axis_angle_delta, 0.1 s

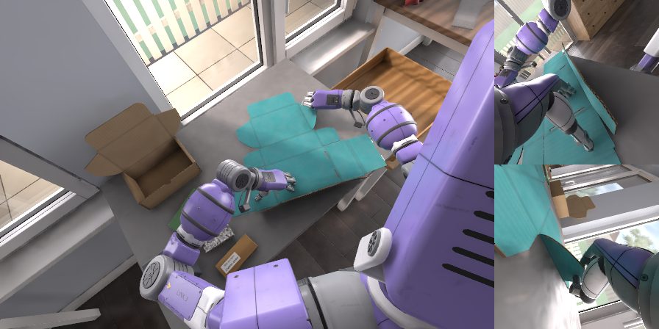R 703 -106 38, 72 34 -61, -4 89 45, 0, tips 18 34 106, 20 49 107, 6 44 66, -10 41 57. L 400 106 19, 2 3 -100, -4 100 3, 96, tips 15 12 123, 21 -106 124, 4 -107 125, -13 -107 122. Base. Camera 129 151 795, 46 2 -89, -23 -96 -14

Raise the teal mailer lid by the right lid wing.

right position: 0.3 0.3 0.4; rotation: -0.39 -0.88 0.27 1.3; thumb: 0.1 0.7 -0.5; index: 0.2 -1.0 -0.7; middle: 0.0 0.0 -0.2; ring: 0.0 0.0 -0.1
left position: -0.1 0.3 -1.2; rotation: 0.95 0.30 0.05 3.3; thumb: 0.0 0.0 0.0; index: 0.0 0.0 0.0; middle: -0.1 0.0 0.1; ring: 0.0 0.0 0.0
base: 0.0 0.0 0.0
